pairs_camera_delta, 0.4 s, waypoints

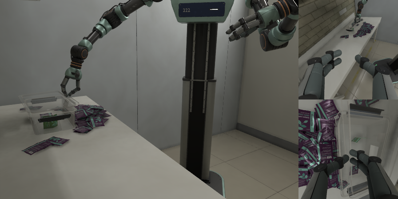R -441 -30 1296, -27 96 7, -79 -18 -59, 0, tips 0 -6 141, 12 11 147, -12 11 147. L 290 -221 820, -83 43 36, 42 4 91, 32, tips 0 25 145, 12 -24 146, -12 -24 147. Camera 477, 0 -97 -26

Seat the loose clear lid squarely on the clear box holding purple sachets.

R: position x=-24 y=-12 z=+58 rotation rx=+0.1 ry=+2.9 rz=+1.4 grip=-1 thumb thumb_x=+0 thumb_y=+14 thumb_z=-7 index index_x=+0 index_y=-17 index_z=-9 middle middle_x=+0 middle_y=-16 middle_z=-8 | L: position x=+1 y=+0 z=+0 grip=-1 thumb thumb_x=+0 thumb_y=+0 thumb_z=+0 index index_x=+0 index_y=-1 index_z=+0 middle middle_x=+0 middle_y=+0 middle_z=-1
